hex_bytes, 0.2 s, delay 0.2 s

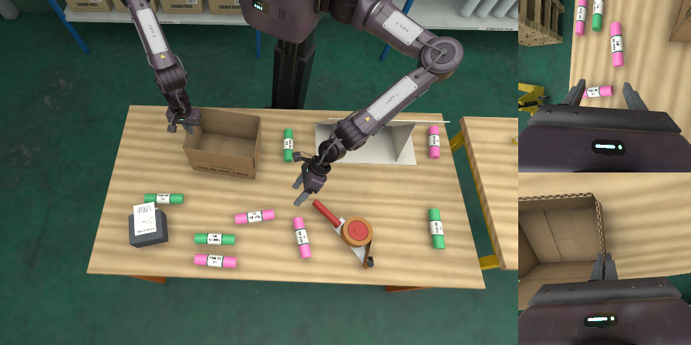R -272 985 619, 0 100 1, -99 0 14, 3. L 122 966 351, -44 82 -37, 2 42 91, 70. Base. Camera 1153, -1 91 41, 100 1 0

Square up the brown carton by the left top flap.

6F87F280C7FE800A4BFD18008008008008008005D1800800800
